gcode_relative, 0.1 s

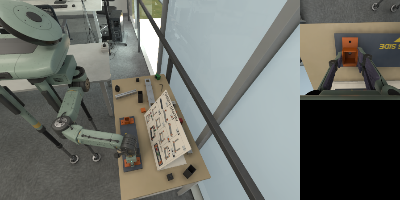R 552 -506 49, 0 0 -100, -6 100 0, 38. Base. Camera 587 -794 939, 12 64 -76, 99 -14 4

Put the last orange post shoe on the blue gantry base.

G91 G1 X0.0 Y-0.2 Z-2.1 A0.0 B0.0 C0.0 S28.4
